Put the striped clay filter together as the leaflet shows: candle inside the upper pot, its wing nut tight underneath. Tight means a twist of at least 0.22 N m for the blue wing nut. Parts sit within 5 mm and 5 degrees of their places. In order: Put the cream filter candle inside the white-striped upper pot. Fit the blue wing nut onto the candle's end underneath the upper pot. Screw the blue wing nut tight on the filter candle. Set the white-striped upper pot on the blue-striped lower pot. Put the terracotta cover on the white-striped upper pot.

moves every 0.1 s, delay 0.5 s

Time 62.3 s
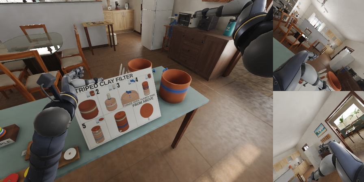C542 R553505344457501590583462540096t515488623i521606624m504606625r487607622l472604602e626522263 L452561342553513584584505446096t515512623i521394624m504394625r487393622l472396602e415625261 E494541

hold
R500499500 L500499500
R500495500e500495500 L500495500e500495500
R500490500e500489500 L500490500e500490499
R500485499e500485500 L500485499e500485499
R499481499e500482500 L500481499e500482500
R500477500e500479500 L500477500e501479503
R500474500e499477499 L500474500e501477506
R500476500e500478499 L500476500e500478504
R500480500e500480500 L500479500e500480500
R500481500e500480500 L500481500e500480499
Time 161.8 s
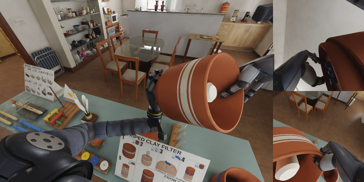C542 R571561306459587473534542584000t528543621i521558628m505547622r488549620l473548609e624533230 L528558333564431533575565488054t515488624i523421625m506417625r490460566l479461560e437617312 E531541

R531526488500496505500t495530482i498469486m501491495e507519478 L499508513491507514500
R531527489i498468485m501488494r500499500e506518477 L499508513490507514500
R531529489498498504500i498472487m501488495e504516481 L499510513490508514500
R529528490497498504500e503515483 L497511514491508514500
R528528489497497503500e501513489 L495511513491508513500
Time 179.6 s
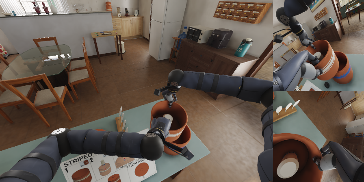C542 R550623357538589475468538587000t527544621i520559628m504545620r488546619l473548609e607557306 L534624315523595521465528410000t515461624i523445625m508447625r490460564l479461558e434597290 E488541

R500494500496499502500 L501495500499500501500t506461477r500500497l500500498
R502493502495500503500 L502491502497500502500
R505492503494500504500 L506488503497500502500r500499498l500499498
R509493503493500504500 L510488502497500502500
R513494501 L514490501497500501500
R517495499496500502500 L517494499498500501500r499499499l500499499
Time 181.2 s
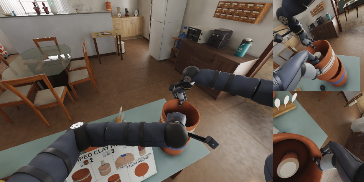C542 R566623358534588467466544583000t527544621i520560628m504545620r488546619l473548609e614557298 L549619316518598513464518408000t515460624i523445625m506447626r490458556l478458551e450592293 E488541

hold
hold
hold
L500498497
hold
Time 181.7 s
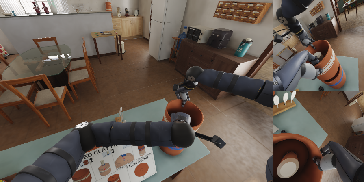C542 R569623358533588466466545583000t527544621i520560628m504545620r488546619l473548609e616557296 L553619316517598512464518408000t515460624i523445625m506447626r490458556l478458551e455591292 E488541

hold
hold
R498500498 L498503497
R498505498497500500500 L498507497500500499500
R498507498e501500499 L498509497
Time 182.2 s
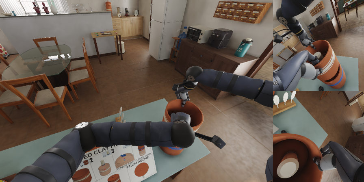C542 R569623358533588466466545583000t527544621i520559628m504545620r488546619l473548609e616557297 L553619316517598512464518408000t515460624i523445625m506447626r490458556l478458551e455591292 E488541

R498506499e501500499 L498509498
R498505499e501501499 L498508498
R498505499e502501497 L499507498
R498505499e501500499 L499507498
R498506499e500501500 L499508497
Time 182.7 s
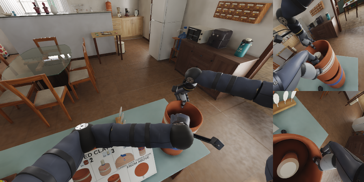C542 R569626358534588466467545583000t527544621i520559628m504545620r488546619l473548609e615558297 L553622316518598512464518408000t515460624i523445625m506446626r490458556l478458551e455592292 E488541

R498505499e502504497 L498508498
R498502499e502501497 L499505498
R498501499e501498499 L498503498
R498498498e502498498 L498500497
Re503499497
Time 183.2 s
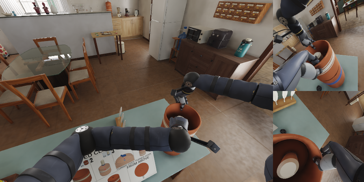C542 R569631358534588466467545583000t527543621i520559628m504545620r488546619l473548609e615558298 L552627316518598512464518408000t515460624i523445625m506446626r490458556l478458551e454594291 E488541

hold
R500501499502499502500t490519490i499474489 L500500499t503470485i497516493m499516491r500499500
Rt495506498i500491498 Lt501489496i499506498m500506497
R500500498t500500499i500502500m500501500r500501500l500501500 Lt500501500i500499500m500499500r500501500
Rt500498500i500503500m500502500r500502500l500502500 L499500499t500502500i500498500m501498500r500501500
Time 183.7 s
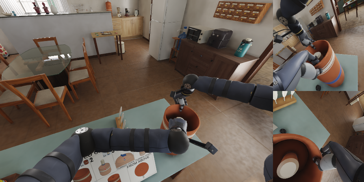C542 R569634358534588466467545583000t527543621i520559628m504545620r488546619l473548609e615560298 L552630316518598512464518408000t515460624i523445626m506446626r490458556l478458551e454596290 E488541

Rt499497500i500507500m500504500r500504500l500504500 Lt500503500i500497500m500497500
Rt498496500i500507500m500505500r500505500l499505500 Lt500504500i500496500m500496500
Rt492484502i500516498m499517503r499517502l499521501 Lt500512500i500489499m500488499r500500503l500501501
Rt488472503i501521496m499524505r499522502l499524501 Lt500519500i500482499m500481499r500501504l501502505
Rt490480503i501514495r500518502l500518501 Lt500522500i500479499m500478499r500501508l500501504
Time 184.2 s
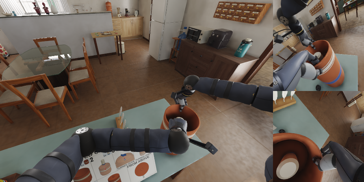C542 R569634358533589469465542584000t528541621i520559628m504545620r488547619l473549609e616560297 L553630316518598512464518408004t515462624i524443626m506444626r490458556l478458551e454596291 E488541

Rt494491501i501507498m500514502r500512501l501510499 Li500485500r500501506l500501503
Ri501499501r500507500l500505499 Lm500492500l500500502
Rt499502500i500497501 Lr500500502
Rr500502500 Ll500500502
Lr500500501
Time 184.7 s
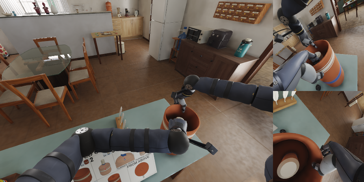C542 R569634358533589468465543583040t518518624i520577625m503569624r487569621l472573610e616560298 L552630316518598512464518408040t515480624i524425625m506426625r490459561l479460555e454596291 E488541

R499498500 L500498500r500500501l500500502
R499490499 L500489500
R499480498 L500478500l501500501
R500472498 L499471500
R500469498e502488498 L497469500l501501501e500483508
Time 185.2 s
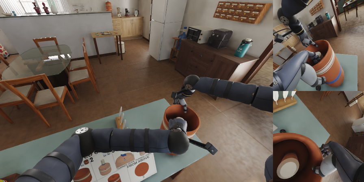C542 R569634358533589468465543583042t516518624i521575625m504575625r487576621l472578609e616560298 L552630316518598512464518408056t515489624i524418625m506418625r490460565l478460558e454596291 E488541

R501468499 L485470502499499498500e486476513
R504467499 L472474504498498495500e470475514
R509465497 L460480507497497494500e456484509
R516461496 L452485509496497493500e449497500
R524461493 L448489509496497492500e444506492
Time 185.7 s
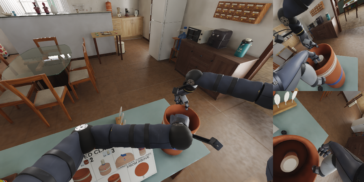C542 R569623357533589468465543583042t516518624i521575625m504575625r488576622l472578609e617557296 L552618316518598512464518408056t515489624i524418625m506418625r490460566l479461559e454591293 E488541

R531462491 L447492508496497492500e442506487
R537466490 L447495508496497492500e442507481
R541472490 L447499509496497492500e441507475
R544482489 L447504510497496492500e444506470
R545491489 L447509509497496492500
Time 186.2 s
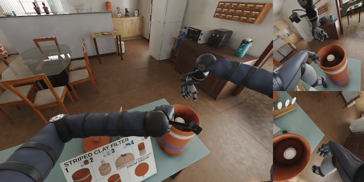C542 R576604355533589468465543583042t516518624i521575625m504575625r488576622l472578609e622552290 L531608319529595508471517406056t515489624i524418625m506418625r490460566l479461560e431586295 E488541

R542501489 L447513509496497492500
R536509490 L448517509496497492500
R528511493 L450520508497497493500
R519510495 L451523508497497493500e466496460
R509506498 L452526509497497493500e470493462
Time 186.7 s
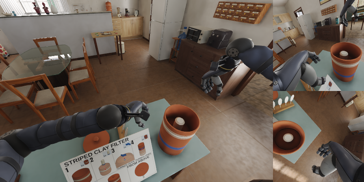C542 R596591350533589468465543583042t516518624i521575625m504575625r488576622l472578609e627551280 L505608324542591505479515403056t515489624i524418625m506418625r490460566l479461560e405589285 E488541

L453528509497497493500
L455531508497497493500
L456533507497497493500
L458534507497497493500
L460536506497497494500
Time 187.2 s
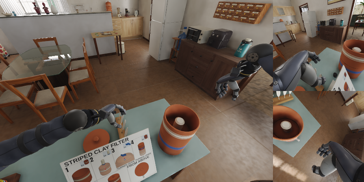C542 R612595346533589468465543583042t516518624i521575625m504575625r488576622l472578609e632554269 L478618328554584502486511402056t515489624i524418625m506418625r490460566l479461560e381590262 E488541

L461538507497497494500e497501491
L462538507497497494500e502514488
L462539507498498495500
L464539505498498495500
L467538505498498495500
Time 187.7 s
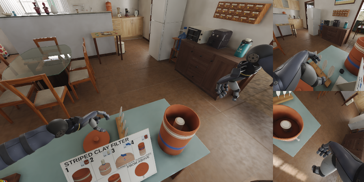C542 R612596346533589468465543583042t516518624i521575625m504575625r488576622l472578609e632554269 L452638333566575501493506400056t515489624i524418625m506418625r490460566l479461560e371586246 E488541

L470537505498498495500
L476535504499498496500
L482532503499499497500
L490527502
L497522501500499500500
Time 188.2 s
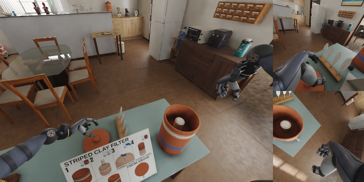C542 R612595346533589468465543583042t516518624i521575625m504575625r488576622l472578609e632554269 L432658336573568500499502400056t515489624i524418625m506418625r490460566l479461560e376599240 E488541

L500512500
L500504500
hold
hold
R500500500
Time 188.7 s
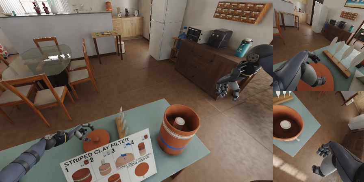C542 R612595346533589468465543583042t516518624i521575625m504575625r488576622l472578609e632554269 L424673338577564500500500400056t515489624i524418625m506418625r490460566l479461560e384609242 E488541

hold
R501500501 L500500501
L500500502
R501500501
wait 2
L502510499t500498500i500502500m500502500
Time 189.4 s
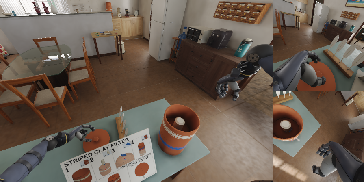C542 R612596346533589468465543583042t516518624i521575625m504575625r488576622l472578609e632554269 L424676338577564501501500400056t515489624i524418625m506418625r490460566l479461560e386611243 E488541

L504521499t500496500
L506527499t501489499i500505500m500505499r500500498l500499498
L506528499t500496500i500502500m500502500r500500499l500499500
L505525500t500502500i500500501m500499500r499500500e517508512
L504519500i500498500r500500501l500500501
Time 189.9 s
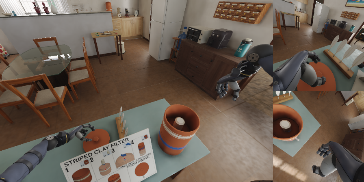C542 R612596347533589468465543583042t516518624i521575625m504575625r488576622l472578609e632554269 L424677338576564501501500400056t515489624i524418625m506418625r490460566l479461560e388611244 E488541

L502510500i500499500
hold
hold
hold
Lt500495500i500505500m500505500
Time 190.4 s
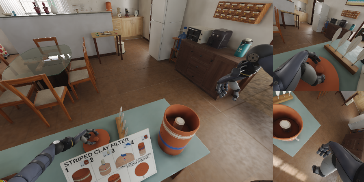C542 R612596347533589468465543583042t516518624i521575625m504575625r488576622l472578609e632554269 L427691338577564501501500400050t515485624i524420626m506420625r490460566l479460559e397617249 E488541

hold
Lt500495500i500505500
Lt500496500i500505500m500504500
Lt500496500i500505500m500504500
Li500505500m500504500
